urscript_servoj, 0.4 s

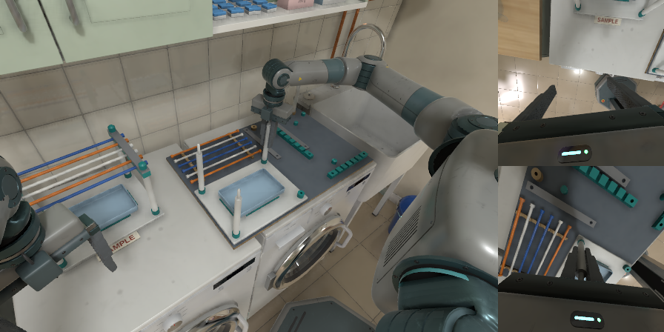R joints 81 47 -80 109 -95 95 147, 579 -256 121, 0 0 -100, -100 -6 0, 17. L joints 114 67 -101 107 -78 98 -140, 532 435 265, 0 0 -100, 0 -100 0, 128. Torso joints 730. Base. Camera 232 421 736, 37 -61 -70, -81 -58 7
servoj([1.4176, 0.8267, -1.3947, 1.8955, -1.6509, 1.6604, 2.5649]) # right
rq_move(221) # right
servoj([1.9920, 1.1707, -1.7595, 1.8623, -1.3573, 1.7140, -2.4486]) # left
rq_move(0) # left
set_torso([0.730])
set_base([0.000, 0.000, 0.0000])

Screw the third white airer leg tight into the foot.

servoj([1.4184, 0.8259, -1.3968, 1.8927, -1.6506, 1.6597, 2.4843]) # right
rq_move(230) # right
servoj([1.9909, 1.1707, -1.7601, 1.8625, -1.3581, 1.7126, -2.4486]) # left
set_base([0.000, 0.000, 0.0001])
